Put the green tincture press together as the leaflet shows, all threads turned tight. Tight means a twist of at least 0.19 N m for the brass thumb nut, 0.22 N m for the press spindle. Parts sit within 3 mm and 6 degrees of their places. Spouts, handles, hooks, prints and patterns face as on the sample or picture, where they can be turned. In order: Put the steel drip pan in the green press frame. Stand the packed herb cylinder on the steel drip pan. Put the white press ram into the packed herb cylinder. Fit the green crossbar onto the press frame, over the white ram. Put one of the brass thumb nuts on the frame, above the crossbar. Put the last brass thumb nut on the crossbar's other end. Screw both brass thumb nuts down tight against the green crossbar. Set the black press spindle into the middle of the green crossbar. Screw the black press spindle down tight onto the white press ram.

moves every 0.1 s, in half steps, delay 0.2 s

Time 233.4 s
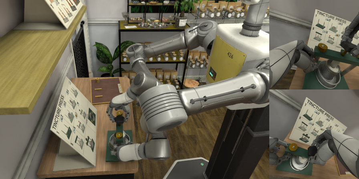C534 R486661430501600499401501516038t514524634i526577635m507578635r489546560e508617515 L488687410469564570592500540008t516463634i527439636m507437635r489454560e522579351

R500498502500498502500t500502500i500499500m500499500 Lt494488496
Rt500499500i500501500m500501500 Lt494488496
R500498502500498500500 Lt494488496
Rt500500499i500501500m500501500 Lt494488496
R500498502500498500500t500500499i500502500m500502500 Lt494488496
R502498502500484500500t500497500i500504500m500504500 Lt494488496
R504498501500444500500t499494500i500508500m500507500r500498504 Lt494488496
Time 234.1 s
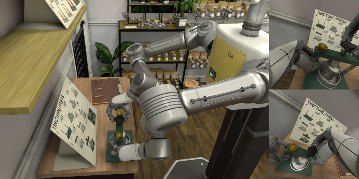C534 R486661430501600499401501514042t514521634i526579635m507579635r489546560e508616515 L488687410469564570592500540008t516463634i527439636m507437635r489454560e522579351

R504498501500406500500t498490500i500509500m500508500r500499506e505452585 Lt494488496
R505498503500390500500t499494500r500499507 Lt494488496
R505498503498386500500r500499506e511434586 Lt494488496
R505498503498386498500r500499505 Lt494487496i498509497m499505498
R502496502498390498500r500499504 Lt495484494i497510496m499506497
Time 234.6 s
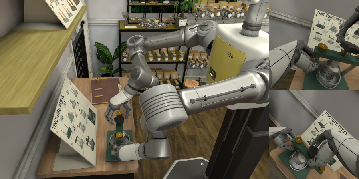C534 R486662430501600502416502446061t512512634i526589635m507589635r489545566e509604534 L488687410469564570592500540008t516463634i527439636m507437635r489454560e522579351

R502494502495406497500 Lt495482494i497511496m499508497
R502494502495420497500 Lt494486495i497509497m500506498
R500494500498424498500 Lt494489496i498508497m500504498
R498496500500428500500e480450457 Lt494489496
R502494498500430500500e490524472 Lt494488496i498509497m500505498
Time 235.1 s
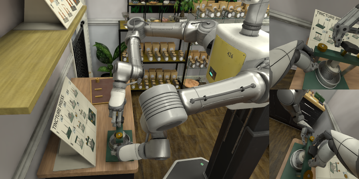C534 R487662431500600501492501400061t512512634i526589635m507589635r489544571e506579535 L488687410469564570592500540007t516462634i526439636m507438635r489454560e522579351

R506496499500426498500e491564467 Lt494488496
R504496501500410498500 Lt494488496m500504499
R504496499502396498500 Lt494488496
R503498497502388498500 Lt494486495i498509496m500506498
R503498497502386498500e482516383 Lt495484494i498510495m500507497
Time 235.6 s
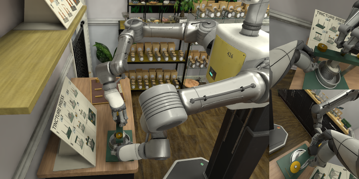C534 R486661431499600500563501422061t512512634i526589635m507589635r489544571e502588522 L488687410469564570592500540008t516463633i526439636m507437635r489454560e522579351

R504498499502386500500e485496380 Lt494488496i498508497m500504498
R504496499502386502500e493488387 Lt494488496
R504496499502386502500 Lt494488496
R503496497504396501500e502474409 Lt494489496
R502498500504436501500e500466438 Lt494489496
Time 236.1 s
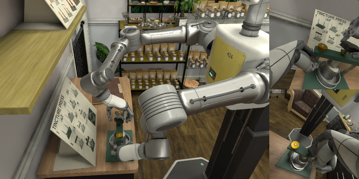C534 R486661431499600498598501519061t512512634i526589635m507589635r489544571e499589495 L488687410469564570592500540008t516462633i526439636m507437635r489454560e522579351

R502496500502476502500 Lt494489497
Lt494487496i498509497
Lt495485495i498510496m499506498
Rt500502500i500498500m500498500 Lt494488496i498509497m499504499
R502498502t501506500i500495500m500495500 Lt494489496
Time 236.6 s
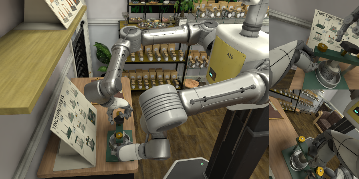C534 R486661430499600499583501556061t512512634i526589635m507589635r489544571e499584488 L488687410469564570592500540008t516463634i526439636m507437635r489454560e522579351

R502498502500502500500t501509500i500491500m500491500 Lt494488496i498508497m500505498
Rt502511500i500490500m500490500 Lt494488496
Rt502510501i500489500m500490500 Lt494488496
Ri500495500m500499500 Lt494488496
R502498502500508500500t500499500i499500500m500498499 Lt494488496
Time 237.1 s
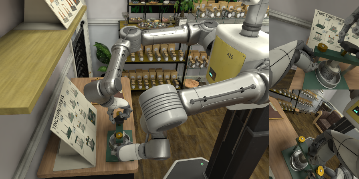C534 R486661430499600500583501555041t514522634i526578636m507580636r489544571e499584488 L488687410469564570592500540008t516462634i526439636m507437635r489454560e522579351

R500500502502548500500t500504498i499498499m500496498r500500499 Lt494487495i498509496
R500500502502588500500t500510498i499495499m500493498r500500497e498508544 Lt494488496i498509497
R501500504500608498500t500510498 Lt494487496
R501498504498614500500t500510498i499494499r500500497e500502590 Lt495485495i498510497m500506498
R501498504498616500500t500511498i499493499m500493499r500500497e505490603 Lt494488496i498508497m500504498
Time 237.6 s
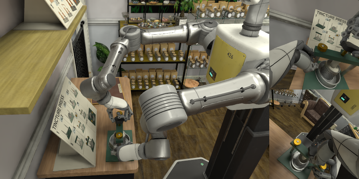C534 R486661430500600501600500503039t514524634i526578636m507579635r489544569e499585498 L488687410469564570592500540008t516463634i526439636m507438635r489454560e522579351

R499498504498614500500t500511497i499492498m500492498r500500497 Lt494488496
R498498502498614500500t500511498r500500497e517470601 Lt494489496
R498500502498610500500t500510498r500501497 Lt494487495i498510496m499506498
R499498504496586501500t500510498r500501497 Lt495485495i498511496m499507498
R499498504497562503500t500510498r500501497e510452528 Lt494486495i498509496m499506498
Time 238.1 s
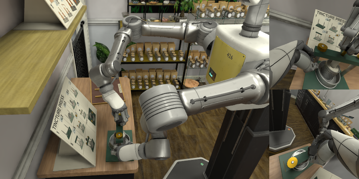C534 R486662430501600502550501414038t514525634i527578635m507579635r489544564e502577524 L488687410469564570592500540008t516462633i526439636m507437635r489454560e522579351

R498498502498552502500t500510498 Lt495485495i497510496m500507497
R497498503500548502500t500509498r500501498 Lt495482494i497511496m500507497
R497498505500548502500t500509498e506476509 Lt495482494
R501498504498548500500t500509498r500501499 Lt495483494
R503498503498550500500t500509498i498490498 Lt495483494
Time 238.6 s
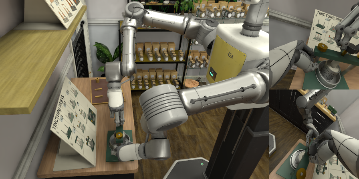C534 R486662430501600501501501400038t514525634i527579635m507579635r489546561e504565527 L488687410469564571592500540007t517462634i527439636m507438635r489454560e522579351

R501498504498552502500t500510498 Lt495484494i497510496
R501498504498554502500t500510498 Lt494489496i497508497m499504498
R501500504500572502500t500510498m500493498 Lt494489496
R501500504500596502500t500510498 Lt494489496
R501498504498612502500t500510498e498584462 Lt494488496
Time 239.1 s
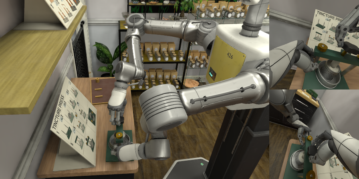C534 R486662430501600501450501414038t514525634i527579635m507579635r489546560e507587538 L488687410469564570592500540008t516463634i526439636m507437635r489454560e522579351

R500498502500616502500t500510498 Lt495486495i498509496m500505498
R498500502500614502500t500510498e484558409 Lt494487496
R500498502502610502500t500511498m500495499 Lt494488496i498508497m500504499
R501498504503574503500t500512498i497492499 Lt494487495i498509496m500505498
R503498503503530503500t501512498 Lt494487496i498509497
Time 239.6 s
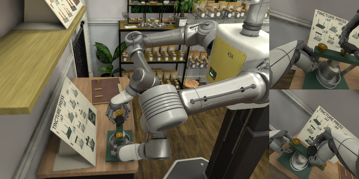C534 R486662430501600498400501502038t514523634i527577635m507577635r489546560e505606520 L488687410469564570592500540007t516462634i526439635m507437635r489454560e522579351

Rt501513498i498493499 Lt494488496
R501498506t501513498 Lt494488496m499504499
R502498502500500500500t501512498 Lt494488496i498508497
Rt501512497 Lt494488496
Rt501512497 Lt494488496
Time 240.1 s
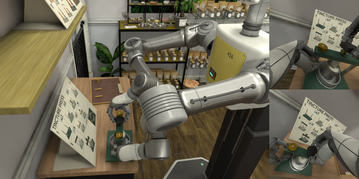C534 R486662430500600499401500516038t514523634i527577636m507577635r489546560e505608515 L488687410469564570592500540008t516463634i527439636m507437635r489454560e522579351

Rt501512497 Lt494488496
R502498502500500500500t501512498 Lt494488496
Rt501512498 Lt494488496
Rt501512498 Lt494488496
Rt501512498 Lt494488496
Rt501512498 Lt494488496
Rt501512498 Lt494488496
Rt501512498 Lt494488496
Rt501512498 Lt494488496
Rt501512498 Lt494488496m500505498
Rt500508499i499495499m500497499 Lt494488496
R501498504500498500500t500502500i500499500m500499500 Lt494488496
R501498506502496502500t500499500i500501500m500501500 Lt494488496
Lt494488496m500504498
R503498503500498500500i500501500m500502500 Lt494488496
R502498502t500500499i500501500m500502500 Lt494488496
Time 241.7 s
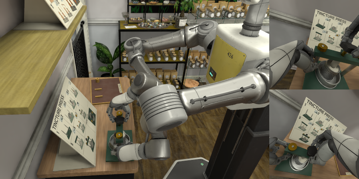C534 R486662431500600500401500515041t514521634i527579636m507578635r489546560e505608516 L488687410469564570592500540007t516463634i527440636m507438635r489454560e522579351

R502498502500486500500t500497500i500504500m500504500 Lt494488496
R502498500500444500500t499492500i499509500m500507500r500499504 Lt494488496
R500498500500408500500t498490500i499510499m500509500r500499506e509454584 Lt494488496
R501498504498392500500t499494500i499506500r500499507 Lt494488496
R503496503498388500500r500499506e517440582 Lt494488496
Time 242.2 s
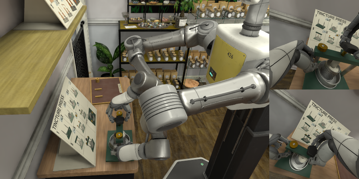C534 R486662430500600500401500486052t513516634i527585636m507584635r489545562e506603525 L488687410469564571592500540007t516463634i527440636m507437635r489454560e522579351

R502496502498386498500r500499505 Lt494489496
R502496500498394498500e500412529 Lt494487496i497509497m500505499
R502494500496416499500r500499502 Lt495485495i497510496m499506498
R500494500498438498500 Lt494488496i498509497m500504499
R502496500498444498500 Lt494489496
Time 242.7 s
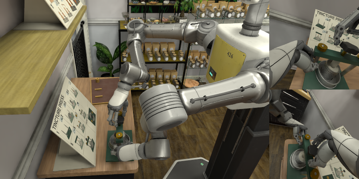C534 R486662431500600501460501408061t512512634i526589636m507589635r489544571e507582537 L488687410469564570592500540007t516463633i526440636m507437635r489454560e522579351

R500496500498446498500 Lt494488496i498509497m500505498
R496496501500452500500e487414433 Lt495486495
R498496498500458502500 Lt495483494i497510496m499507497
R507496496502458500500 Lt494487495i497509496m499505498
R508496500502456498500 Lt494488496
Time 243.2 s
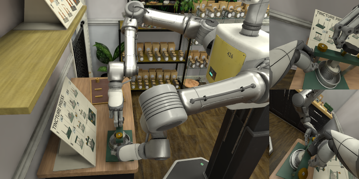C534 R485662431500600500509500400061t512512634i526589636m507589635r489543571e504563526 L488687410469564571592500540007t516462633i527440636m507438635r489454560e522579351

R504498501500452500500 Lt494489497i498508497
R502498500500428500500e486566466 Lt494488496i498509497m500505498
R502498500502402500500 Lt495485495i498510496m500506498
R502498498502392500500e481548406 Lt495483494i497511496m500507497
R502500500502388500500 Lt495485495i498510496m500506498
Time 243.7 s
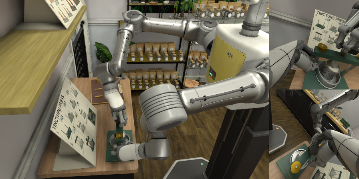C534 R486662431500600500561500420061t512512634i526589636m507589635r489543571e501580520 L488687410469564570592500540007t516463634i526439636m507438635r489454560e522579351

R504498499502388500500e489520386 Lt494489496i498508497m500504498
R502498500502388502500 Lt494489496
R500496500503388503500e502506399 Lt494488496i498509497
R500498500505396503500 Lt495486495i497510496m499506498
R500500502505436503500 Lt495483494i497511496m499507498
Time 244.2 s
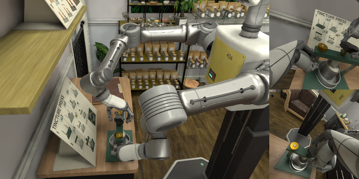C534 R486662431501600499599499514061t512512634i526589636m507589635r489543571e499584495 L488687410469564570592500540008t516462633i526439636m507437635r489454560e522579351

R502500502502476502500 Lt494488496i498508497m500504499
Lt494487495i498510496m500505498
Lt495484495i498511496m500506497
Rt500502501i500499500m500498500 Lt494489496i498508497m500504498
Rt501506501i500495500m500495500 Lt494488496
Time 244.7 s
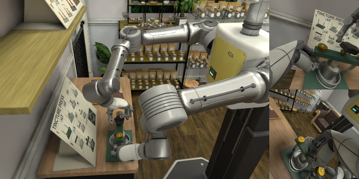C534 R486662431501600500586499551061t512512634i526589636m507589635r489543571e499585489 L488687410469564570592500540007t516463633i527440636m507438635r489454560e522579351

R502498502500502502500t501509501i500492500m500491500 Lt494488496
Rt502511500i500489500m500489500 Lt494487496i497509497
Rt502511500i500489500m500489500 Lt494488496
Rt500503499i499497499m500498499 Lt494489496
R502498502500508500500t500509498i499498499m500496498r500500497 Lt494489496
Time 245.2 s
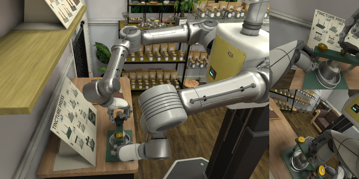C534 R486662431500600500586500551041t514522635i526578636m507580636r489543571e499584489 L488687410469564570592500540008t516462634i526439636m507437635r489454560e522579351

R502500502500546502500t501517495i499496498m499492496e498498517 Lt495486495i498510496m499505498
R502500502500586502500t501518496i499494499m499491497r500500497 Lt494487496
R503498503500602500500t501519495i499490498m500488497r500500497e498502572 Lt495485495m499506498
R503498503500608500500t501518496r500500497 Lt495483494i497511496m500507498
R502498502498610500500t501518496r500500497e504494591 Lt495485495i497509496m500505498
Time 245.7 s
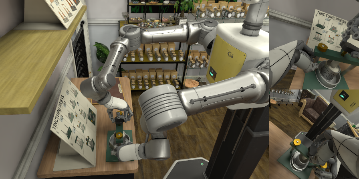C534 R486662431500600502600500499038t514524634i525577635m506579635r489543568e499584499 L488687410469564570592500540007t516463633i526440636m507438634r489454560e522579351

R500498502498610500500t501518496r500500497 Lt495483494i497511496m500506497
R500498502498610500500t501518496r500501497e514468591 Lt495485495i498510496m499505498
R498498500498606500500t501518496r500501497 Lt495484494i498512495m499507497
R498498500498586502500t501518496 Lt495483494
R498498500498564502500t501518496r500501498e509446521 Lt495483494
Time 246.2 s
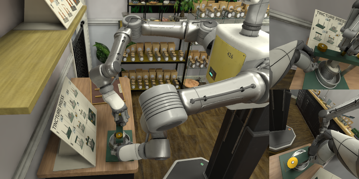C534 R486662430501600502551501414037t514524634i526577635m507579635r489544563e502576522 L488687410469564570592500540007t517462633i527440636m507437635r489454560e522579351

R496498501498554502500t501518496 Lt495483494
R494498501498552502500t500518496r500501499 Lt495483494
R497498503498546502500t500518496r499502499e504456491 Lt495483494
R500498502500540500500t500517496i498489498 Lt495483494
R500498502500538500500t500517496 Lt495483494
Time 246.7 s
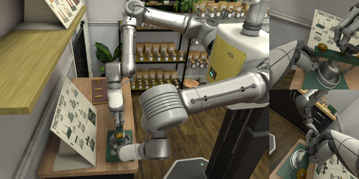C534 R486662430501600501501501400037t514525634i527577635m507579635r489546561e503560524 L488687410469564570592500540007t517462633i527440636m507437635r489454560e522579351

R498498502498538502500t501518496 Lt495483494
R498498502498538502500t501518496m500490498 Lt494488496i497509497m500505499
R498498502500546502500t501518496 Lt494489496i497508497
R498500502500572502500t501518496 Lt494488496i497509497m500505498
R498500502500596502500t501518496m500490497e506594499 Lt495486495i497511496m500506497
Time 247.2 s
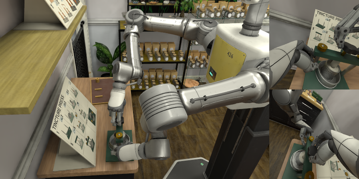C534 R486662430502600501464501407037t514524634i527576635m507578635r488547560e506579535 L488687410469564570592500540007t516462633i527439636m507437635r489454560e522579351

R497498503500608502500t501518496 Lt495484494i497512495m500507496
R496498501500606502500t501518496 Lt495483494
R498498502500590502500t501519495e487544435 Lt495483494m499507497
R498498502502574502500t501520495m499492497 Lt495483494
R498498502502558502500t501520495e487512443 Lt495483494
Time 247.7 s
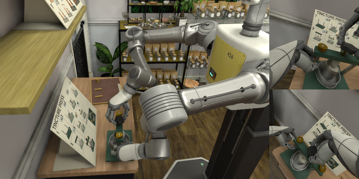C534 R486662430502600498404501473037t514523634i527575635m507577635r488547560e505599527 L488687410469564570592500540007t516462633i526440636m507438634r489454560e521579351

R501498504502548502500t502521495i497492498m500493498e489502451 Lt495483493
R501498504502536502500t502521495 Lt495483493
R501498504502526502500t502521495 Lt495483493
R501498504502516500500t502521495i496490497 Lt495483494
Rt502521495m499495499 Lt495483494
